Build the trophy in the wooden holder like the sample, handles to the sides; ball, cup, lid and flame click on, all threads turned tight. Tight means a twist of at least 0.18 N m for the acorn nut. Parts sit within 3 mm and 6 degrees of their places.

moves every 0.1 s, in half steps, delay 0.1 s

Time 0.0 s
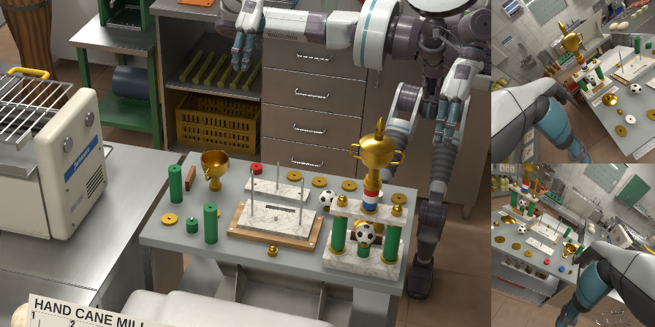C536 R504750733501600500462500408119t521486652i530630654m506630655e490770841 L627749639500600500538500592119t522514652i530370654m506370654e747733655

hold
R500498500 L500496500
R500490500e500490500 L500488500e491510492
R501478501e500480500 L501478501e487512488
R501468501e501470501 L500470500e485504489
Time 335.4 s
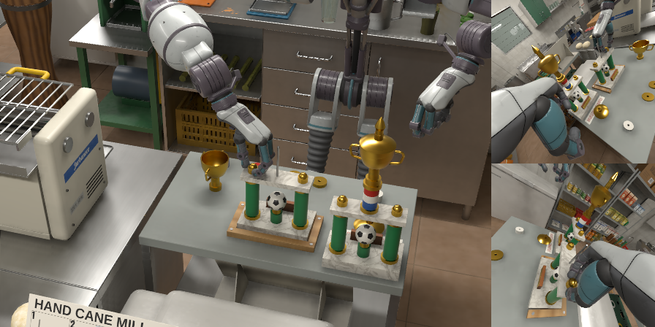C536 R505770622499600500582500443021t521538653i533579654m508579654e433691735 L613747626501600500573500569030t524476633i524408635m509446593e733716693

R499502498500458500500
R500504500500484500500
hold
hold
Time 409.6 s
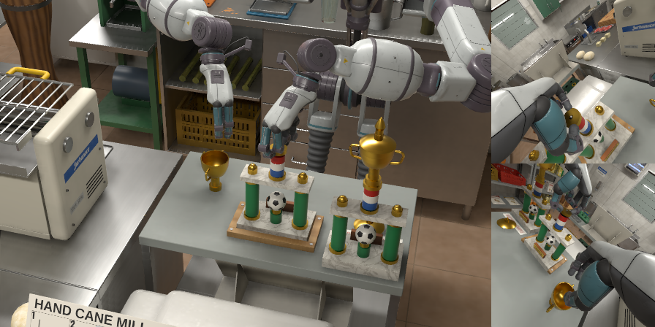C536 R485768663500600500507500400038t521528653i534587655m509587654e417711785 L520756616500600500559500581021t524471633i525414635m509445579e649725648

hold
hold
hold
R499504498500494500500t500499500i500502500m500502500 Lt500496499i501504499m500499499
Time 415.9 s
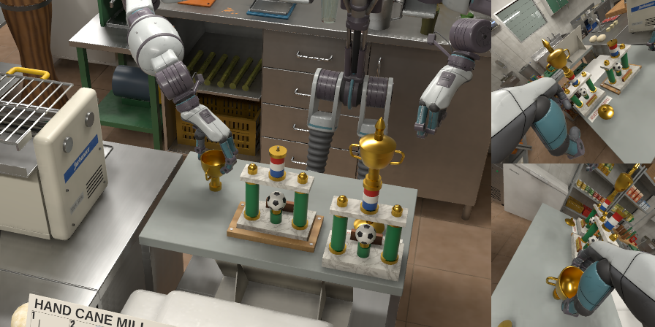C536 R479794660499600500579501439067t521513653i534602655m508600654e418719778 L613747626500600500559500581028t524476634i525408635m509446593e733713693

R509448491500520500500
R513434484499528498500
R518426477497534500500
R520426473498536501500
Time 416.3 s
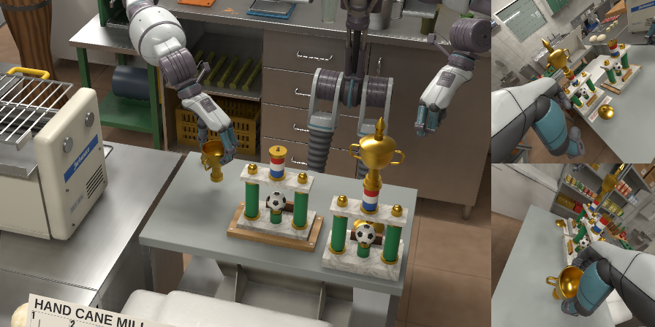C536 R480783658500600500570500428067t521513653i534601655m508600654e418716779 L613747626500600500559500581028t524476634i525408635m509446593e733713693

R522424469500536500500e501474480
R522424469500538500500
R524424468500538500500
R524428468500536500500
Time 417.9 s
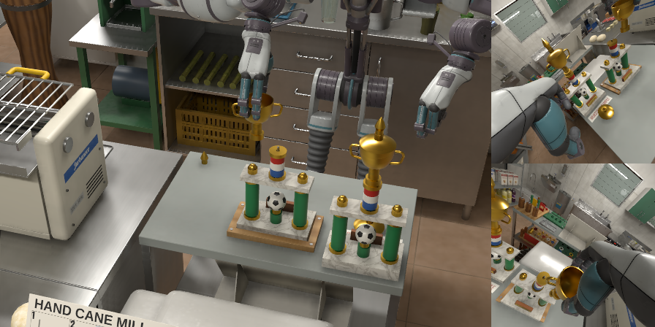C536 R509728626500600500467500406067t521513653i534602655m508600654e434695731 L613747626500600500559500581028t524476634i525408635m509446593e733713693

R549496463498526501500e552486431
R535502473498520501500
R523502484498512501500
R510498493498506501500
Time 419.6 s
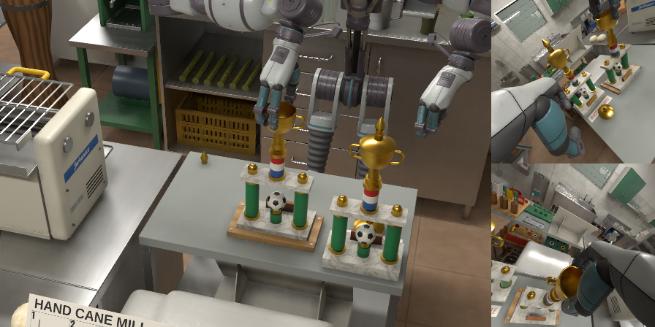C536 R520729617500600503446502416067t521513653i534602655m508600654e448692713 L613747626500600500559500581028t524476634i525408635m509446593e733713693

R500504500
hold
hold
hold
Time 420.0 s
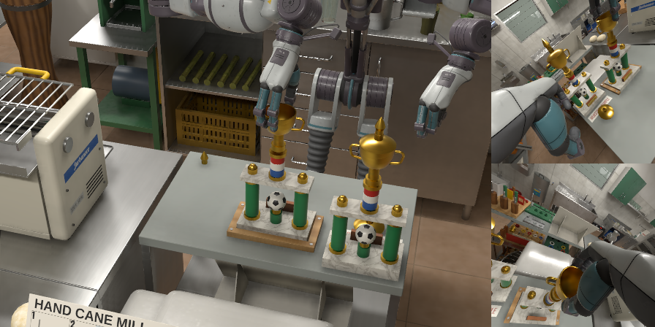C536 R520729617501600502446502416067t521513653i534602655m508600654e448693714 L613747626500600500559500581028t524476634i525408635m509446593e733713693

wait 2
R500506500
R500512500
R500518500
R500518500
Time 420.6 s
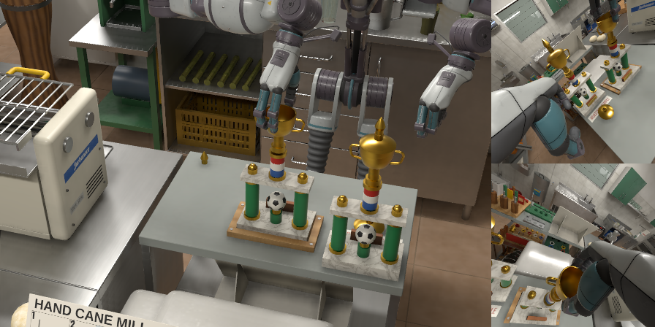C536 R520731617500600502446502416067t521513653i534601655m508600654e448694714 L613747626500600500559500581028t524476634i525408635m509446593e733713693

R500524500
R500532500
R500538500
R500542500
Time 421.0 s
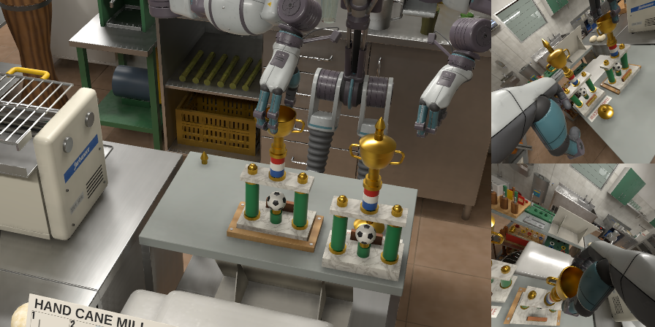C536 R520731617501600501446501416067t520514653i534602654m508600654e447695714 L614747627500600500559500581028t524476634i525408635m509446593e733713693

R499542498e497512502
R499542498
hold
hold
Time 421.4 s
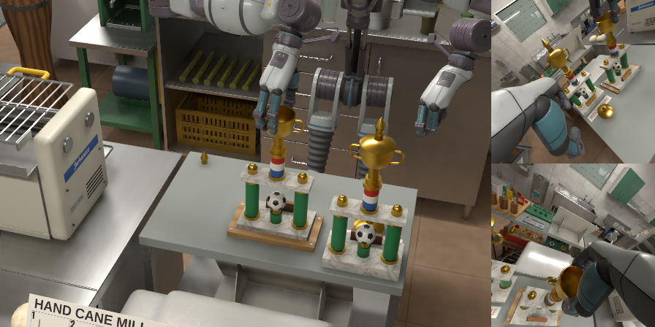C536 R520732617501600501445501416067t520514653i534601654m508600654e447694714 L614747627500600500559500581028t524476634i525408635m509446593e733713693

R500532500
R500522500
R502512499
R502502499
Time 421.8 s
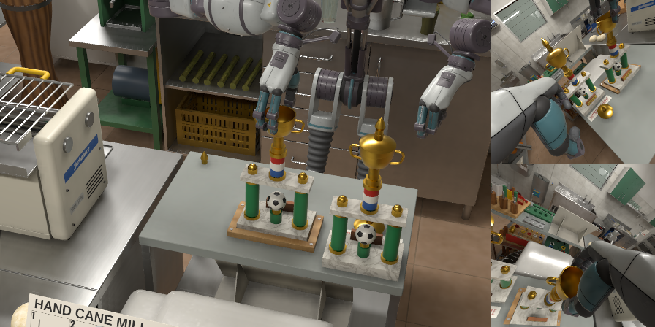C536 R520732617501600501445502416067t520514653i534601654m508600654e447694714 L614747627500600500559500581028t524476634i525408635m509446593e733713693

R501496502
R501492502
hold
hold
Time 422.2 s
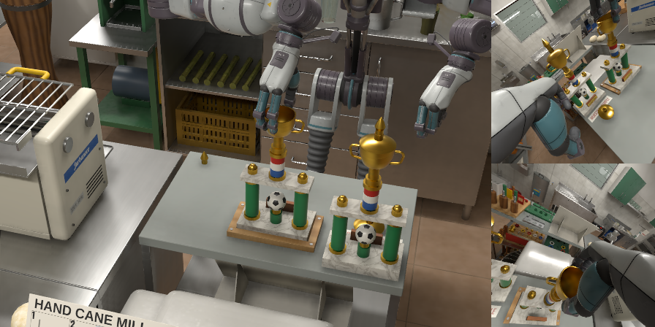C536 R520731617500600502446502416067t520513653i534601654m508600654e447694714 L613747626500600500559500581028t524476634i525408635m509446593e733713693

hold
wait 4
Rt502524497i499488499m500489498
Rt500501500i500499500m500499500
Rt500499500i500501500m500501500
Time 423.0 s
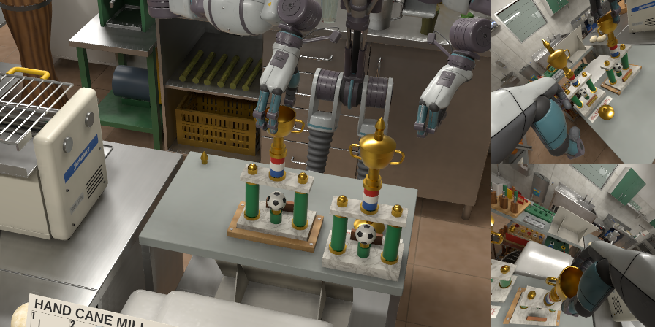C536 R520731617500600502446502416068t520513653i534601654m508600655e447694714 L613746626500600500559500581028t524476634i525408635m509446593e733713693

hold
Rt500501500i500501500
Rt500500499m500500499
Rt500496500i500504500m500504500
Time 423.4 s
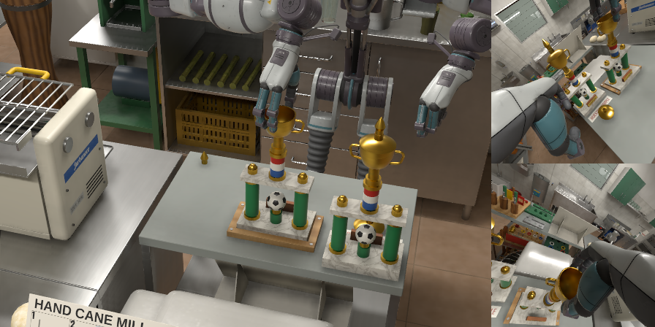C536 R520730617501600502446502416073t520510653i534604654m508603655e448693714 L613747626500600500559500581028t524476634i525408635m509446593e733713693

Rt501493500i499508500m501508500
R500502500t501493500i499510500m501511500
Rt501498500i500504500m501505500
Ri500499500m500500499
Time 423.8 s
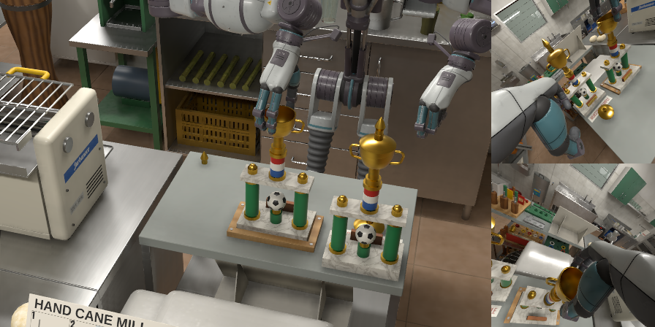C536 R520730617501600502446502416087t521505653i533612655m509611655e448694714 L613747626500600500559500581028t524476634i525408635m509446593e733713693

Ri500497500m500498500
Rt500501500
hold
R500492500
R500480500
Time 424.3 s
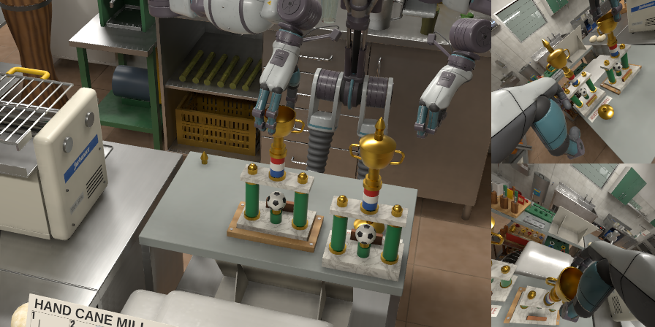C536 R520730617501600502446502416086t521505653i533611655m509611655e448694714 L613747626500600500559500581028t524476634i525408635m509446593e733713693

R502464499
R503452500e506472498
R501450502e504470499
R500458500e504476499
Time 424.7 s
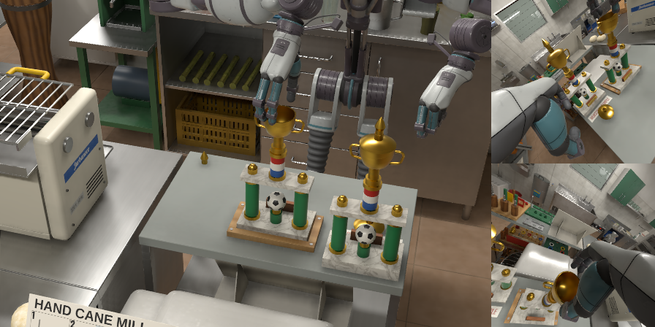C536 R520722617501600502446502416086t521505653i533611655m509611655e448690713 L613747626500600500559500581028t524476634i525408635m509446593e733713693

R500476500
hold
hold
hold
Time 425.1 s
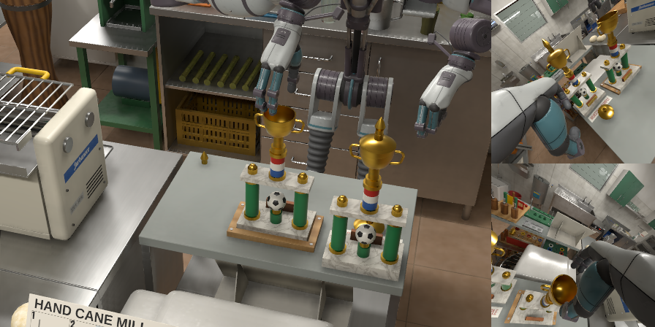C536 R520717617501600502446502416086t521505653i533611655m509611655e449687713 L614747626500600500559500581028t524476634i525408635m509446593e733713693

hold
Rm500498500
Rt500496501i497505501m499484496
Rt500489501i493512500m498459477
Rt500484500i492516499m499452455
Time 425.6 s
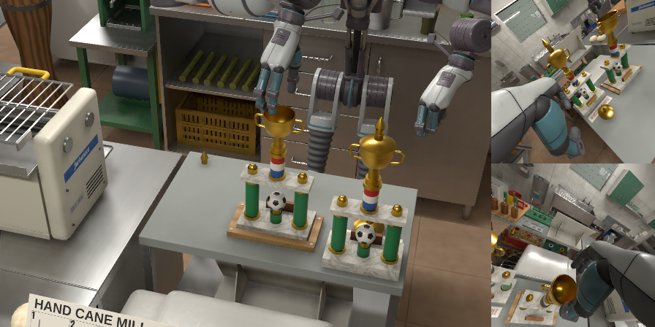C536 R520717617501600502446502416085t521504653i533612655m509605654e449687713 L613747626500600500559500581028t524476634i525408635m509446593e733713693

Rt500486498i492512497m501464452
Rm501485468
Ri497502499
Rm500499493
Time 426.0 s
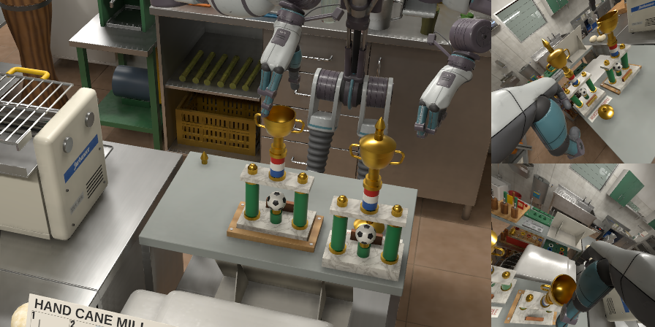C536 R520717617501600502446502416084t521487652i523629653m508555601e449687713 L613747626500600500559500581028t524476634i525408635m509446593e733713693

Rm500500495
hold
hold
hold
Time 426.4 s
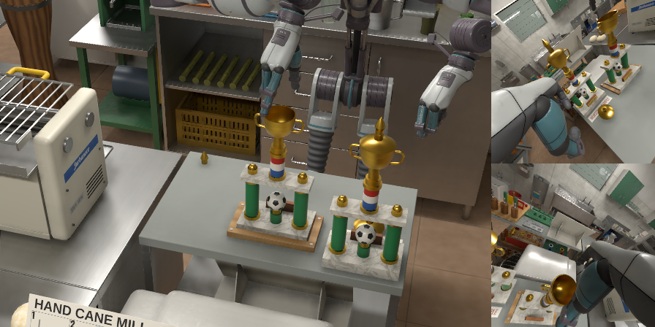C536 R520717617501600502446502416086t521486652i522630653m508554594e449687713 L613747626500600500559500581028t524476634i525408635m509446593e733713693

R514502502500496500500t500502501i499491502
R532504504500490500500t500505501i499487502
R553508509500484500500t500509501i500486501
R568512513500480500500t500511501i500489500
R580516517500476500500t500512501i500490500e518504480
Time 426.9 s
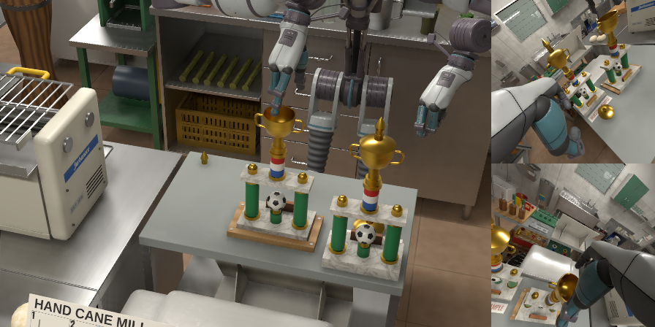C536 R527718618500600502451502413075t521490653i521616655m508554594e451688711 L613747626500600500559500581028t524476634i525408635m509446593e733713693

R583520517498474501500t500507499i500490500e519504479
R583526517498472501500t500504498i500490500e521512478
R580534517499472498500t500506499i500490500e521518478
R576544515500472497500t500509500i500489500e521524481
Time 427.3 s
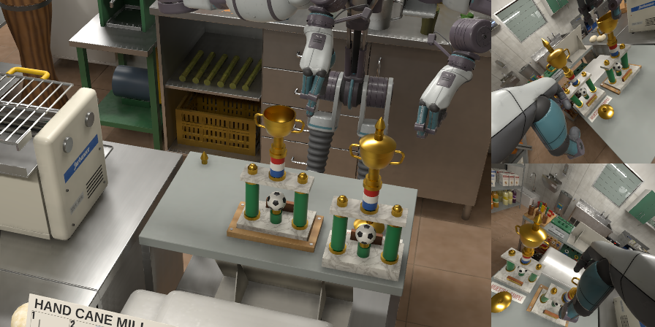C536 R544723621499600501469501405056t521503653i521603654m508554594e455689706 L614747626500600500559500581028t524476634i525408635m509446593e733713693

R572554512502472499500t500510500i501489500e521532481
R565560508499472498500t500511500i501489500e517536483
R557572504499474498500t500511500i500495500e512542486
R549578500499474498500t500511500i500496500e509546489
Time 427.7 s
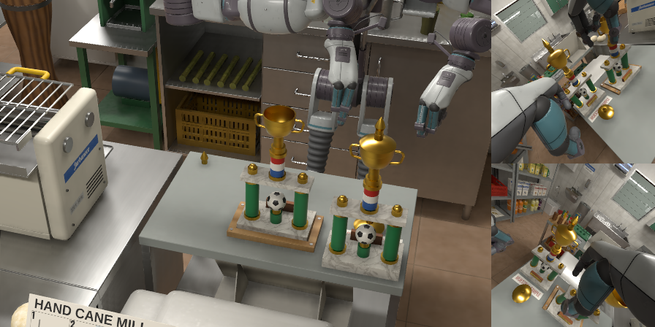C536 R560733624499600501490501401038t521514653i522590655m508554593e460695702 L613747626500600500559500581028t524476634i525408635m509446593e733712693

R543576494499472498500t500511500i500497500e509546491
R537582493499472498500t500510500e508550494
R533584491499474498500t501508499i502489498m500500498e508550497
R531584488499474498500t500499500i500499500m500501500e508550497
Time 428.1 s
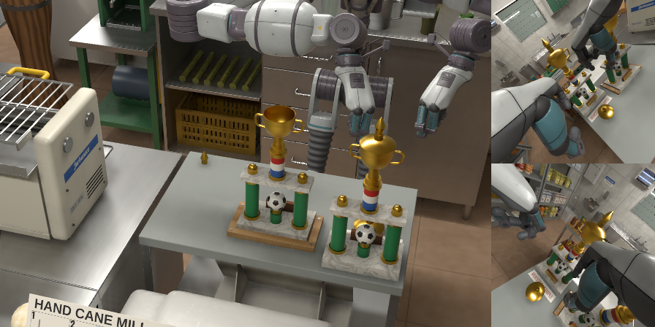C536 R570751624499600501510501400022t521527653i522586655m508554593e462705700 L613747626500600500559500581028t524476634i525408635m509446593e733713693

R528586488499476498500t500500501e509550496
R524588485499486498500t500506499i500497499m501500500e515552494
R523586484t502520495i503482495m500500496e521550492
R523588484t500501500i500502501m500500501e526548492
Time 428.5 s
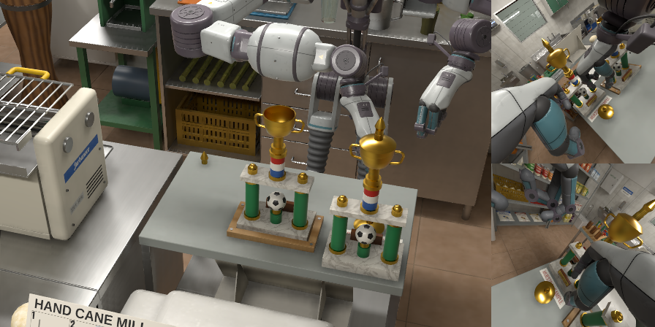C536 R576769621499600500526500403018t521531653i523583654m508555593e465715698 L613747626500600500559500581028t524476634i525408635m509446593e733713693

R521588485500500500500t499493501m500500502
R518580487t499490503m500500502
R515570490t500496501i499504500
R510558493
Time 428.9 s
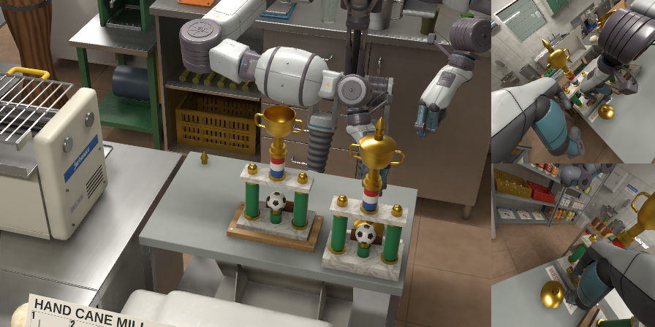C536 R581787618499600501526501403017t521532653i523584655m509554593e471725697 L614747626500600500559500581028t524476634i525408635m509446593e733713693

R507544495e509522499
R503528498e504510499
R500516500
R500508500
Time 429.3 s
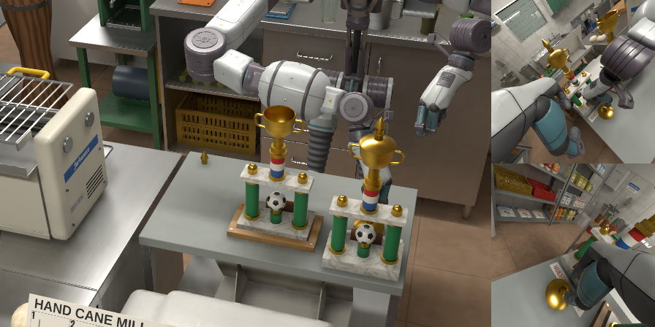C536 R583797617499600500526500403018t521531653i523585655m508554593e473731696 L613747626500600500559500581028t524476634i525408635m509446593e733713693

hold
hold
hold
hold
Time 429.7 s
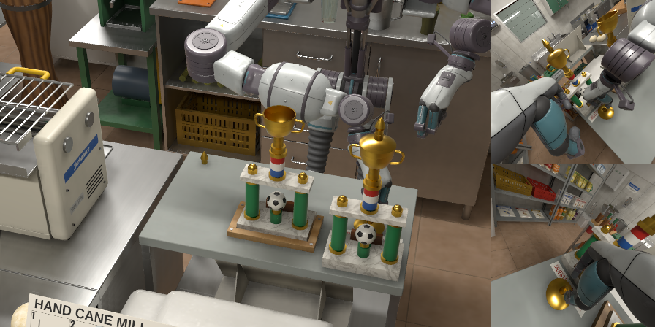C536 R583798617499600500526500403018t521531653i523585655m508554593e473731696 L613747626500600500559500581028t524476634i525408635m509446593e733713693

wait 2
R500514503
R499528506
R499540506
R500540500
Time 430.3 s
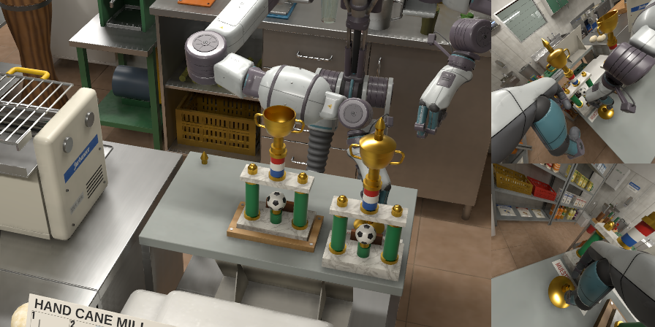C536 R583802618499600500526500403018t521531653i523585655m508554593e473733697 L613747626500600500559500581028t524476634i525408635m509446593e733713693

R500534500
R500522500e501508502
R500510500
hold
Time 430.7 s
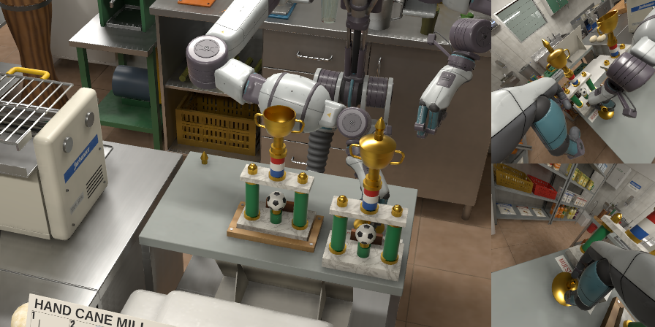C536 R583808618499600500526500403018t521531653i523585655m508554593e474737698 L613747626500600500559500581028t524476634i525408635m509446593e733713693

hold
Rt500503500i500499500
Rt500506500i500496500
Rt500506500
Rt500505500i501496500
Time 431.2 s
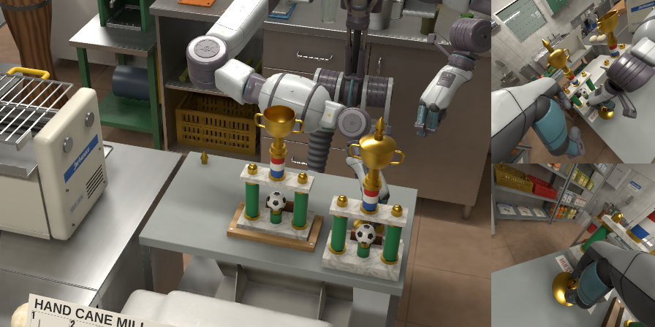C536 R583808618499600500526500403013t522535653i523583655m508554593e474737698 L613747626500600500559500581028t524476634i525408635m509446593e733713693

Rt500504500i501496500
Rt500504500i501496500
Rt500504500i500496500
Rt500501500i500499500
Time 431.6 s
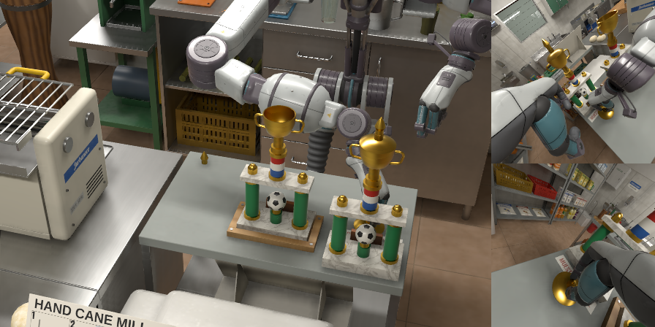C536 R583808618499600500526500403006t522540653i524578655m508554593e474737698 L613747626500600500559500581028t524476634i525408635m509446593e733713693

Rt501508498i501492498m500500499
Rt502517494i503483494m500499496
Rt502525491i504476491
R500488500m500500496
R500474500i503477491m500500496
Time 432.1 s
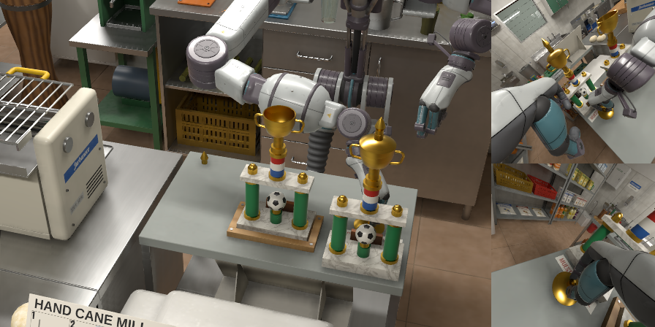C536 R583808618499600500526500403003t522542653i524576654m508554590e474737698 L613747626500600500559500581028t524476634i525408635m509446593e733713693

R497452502m500500496
R493432507t506523492m500500496e484460499
R488412514e477446499
R486400518i504477492m500500496e474442501
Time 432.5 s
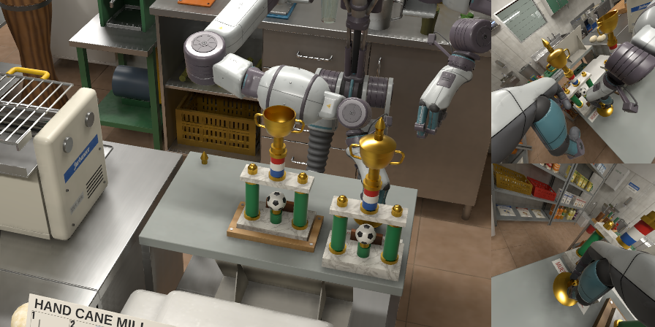C536 R582799618500600500526500403002t519542653i524576654m509554585e472732698 L613747626500600500559500581028t524476634i525408635m509446593e733713693

R485396520e473444504
R483392517m500500497e475442506
R481394518m500501498e476440507
R478396518e477440509
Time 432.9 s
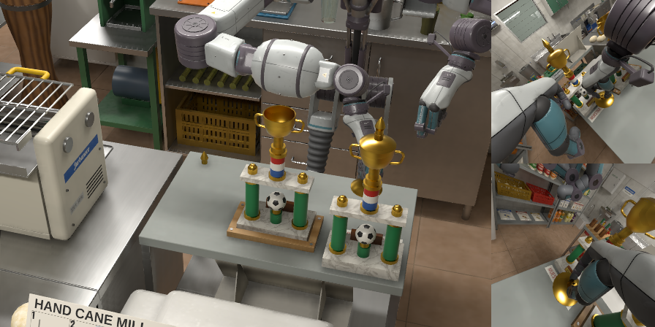C536 R578777622500600499526499403002t520542653i524576654m509554581e466720698 L613747626500600500559500581028t524476634i525408635m509446593e733713693

R477394516m500502498e476440512
R474394516e478442513
R469396515e476444517
R463398514e474444518
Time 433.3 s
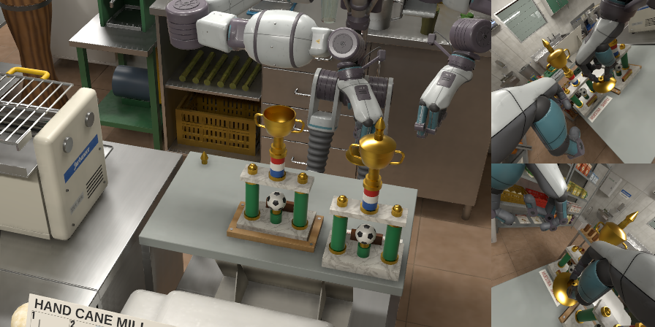C536 R573754626499600499526500403003t520542653i524576654m509556578e461707701 L613747626500600500559500581028t524476634i525408635m509446593e733713693

R456400507e473446524
R451406503t507524491e472452527
R441406500e469456532
R433418496e467464533
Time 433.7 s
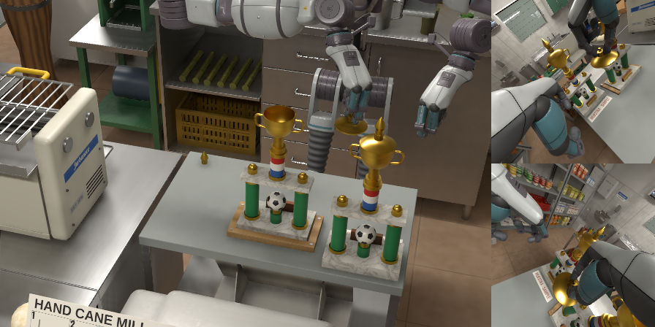C536 R564733627499600499526500403004t520542653i524576654m509556578e455696706 L613747626500600500559500581028t524476634i525408635m509446593e733712693

R423426488e465470537
R415432484e467476540
R409446479e467486540
R405460477e469494539
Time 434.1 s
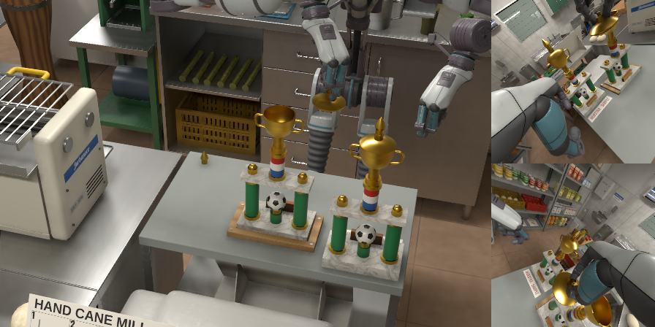C536 R548716625499600500526500403003t521543653i524576655m509556578e448690714 L614747626500600500559500581028t524476634i525408635m509446593e733713693

R404482475e469504536
R410494473e471508532
R429514476e479514525
R454528484
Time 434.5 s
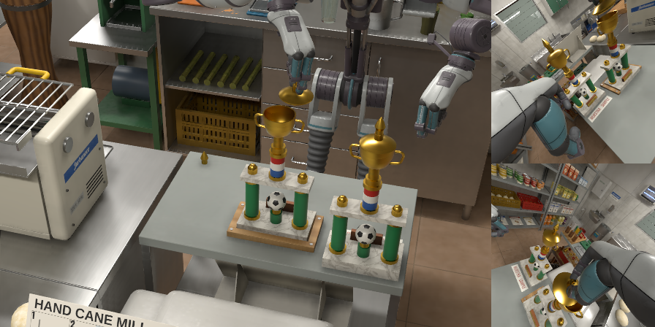C536 R528711620500600500526500403003t521543653i524576655m509556578e441690722 L613747626500600500559500581028t524476634i525408635m509446593e733713693

R479524491
R493520497
R500510500
hold
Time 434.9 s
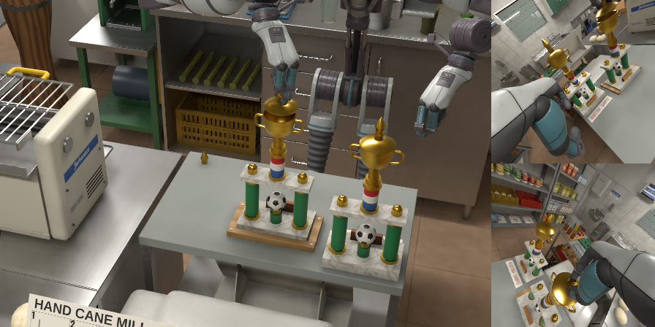C536 R521716618500600500526500403003t521543653i524576655m509556578e439693725 L613747626500600500559500581028t524476634i525408635m509446593e733713693

hold
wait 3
R500498500
hold
hold
